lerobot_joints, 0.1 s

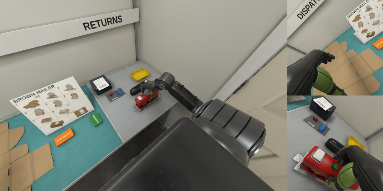R joints -7 40 8 129 35 -82 19, 388 -323 74, 0 1 -100, 100 1 0, 42, tips 17 17 125, 23 75 125, 4 74 125, -12 74 121, -27 71 109. L joints 48 116 -45 124 96 -50 19, 350 443 272, 0 0 -100, -100 0 0, 96, tips 15 12 123, 21 -106 124, 4 -106 125, -13 -107 122, -28 -104 102. Torso joints 452. Base. Head -39 52. Camera 79 -46 595, 49 -39 -78, -62 -78 0
{"right_j1.pos": -7.2, "right_j2.pos": 40.1, "right_j3.pos": 8.1, "right_j4.pos": 129.1, "right_j5.pos": 35.1, "right_j6.pos": -81.9, "right_j7.pos": 19.0, "right_grip.pos": 44, "right_thumb_x.pos": 17.2, "right_thumb_y.pos": 17.2, "right_thumb_z.pos": 124.6, "right_index_x.pos": 22.7, "right_index_y.pos": 74.6, "right_index_z.pos": 125.2, "right_middle_x.pos": 4.4, "right_middle_y.pos": 74.2, "right_middle_z.pos": 125.4, "right_ring_x.pos": -12.2, "right_ring_y.pos": 73.6, "right_ring_z.pos": 121.5, "right_little_x.pos": -26.7, "right_little_y.pos": 71.4, "right_little_z.pos": 109.4, "left_j1.pos": 47.6, "left_j2.pos": 115.6, "left_j3.pos": -44.5, "left_j4.pos": 123.6, "left_j5.pos": 96.2, "left_j6.pos": -50.0, "left_j7.pos": 18.8, "left_grip.pos": 100, "left_thumb_x.pos": 15.0, "left_thumb_y.pos": 12.0, "left_thumb_z.pos": 123.1, "left_index_x.pos": 21.1, "left_index_y.pos": -105.6, "left_index_z.pos": 124.2, "left_middle_x.pos": 4.0, "left_middle_y.pos": -106.2, "left_middle_z.pos": 125.3, "left_ring_x.pos": -12.6, "left_ring_y.pos": -106.9, "left_ring_z.pos": 121.5, "left_little_x.pos": -28.2, "left_little_y.pos": -104.4, "left_little_z.pos": 102.2, "t1.pos": 452.1, "forward.pos": 0.0, "left.pos": 0.0, "turn_left.pos": 0.0, "pan.pos": -38.5, "tilt.pos": 51.6}

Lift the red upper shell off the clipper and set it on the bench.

{"right_j1.pos": -2.1, "right_j2.pos": 39.8, "right_j3.pos": 4.4, "right_j4.pos": 130.1, "right_j5.pos": 33.9, "right_j6.pos": -85.9, "right_j7.pos": 21.6, "right_grip.pos": 28, "right_thumb_x.pos": 18.2, "right_thumb_y.pos": 65.2, "right_thumb_z.pos": 104.6, "right_index_x.pos": 19.7, "right_index_y.pos": 47.6, "right_index_z.pos": 117.2, "right_middle_x.pos": 4.4, "right_middle_y.pos": 59.2, "right_middle_z.pos": 120.4, "right_ring_x.pos": -11.2, "right_ring_y.pos": 67.6, "right_ring_z.pos": 120.5, "right_little_x.pos": -25.7, "right_little_y.pos": 69.4, "right_little_z.pos": 109.4, "left_j1.pos": 47.6, "left_j2.pos": 115.5, "left_j3.pos": -44.5, "left_j4.pos": 123.5, "left_j5.pos": 96.2, "left_j6.pos": -50.0, "left_j7.pos": 18.8, "left_grip.pos": 100, "left_thumb_x.pos": 15.0, "left_thumb_y.pos": 12.0, "left_thumb_z.pos": 123.1, "left_index_x.pos": 21.1, "left_index_y.pos": -105.6, "left_index_z.pos": 124.2, "left_middle_x.pos": 4.0, "left_middle_y.pos": -106.2, "left_middle_z.pos": 125.3, "left_ring_x.pos": -12.6, "left_ring_y.pos": -106.9, "left_ring_z.pos": 121.5, "left_little_x.pos": -28.2, "left_little_y.pos": -104.4, "left_little_z.pos": 102.2, "t1.pos": 452.1, "forward.pos": 0.0, "left.pos": 0.0, "turn_left.pos": 0.0, "pan.pos": -38.5, "tilt.pos": 51.6}
